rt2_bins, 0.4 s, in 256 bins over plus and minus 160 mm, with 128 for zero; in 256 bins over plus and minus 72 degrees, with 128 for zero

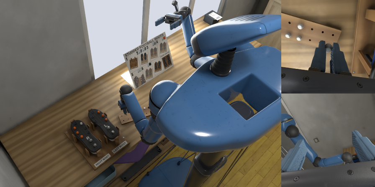R 564 -167 1445, -26 96 13, 93 29 -24, 94. L 472 155 933, -1 -1 -100, 12 99 -1, 15. Base. Camera -356 683 2388, 49 -38 -79, -57 -82 4

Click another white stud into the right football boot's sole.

0 128 128 128 128 128 128 0 138 193 152 128 128 147 255 128 128 128
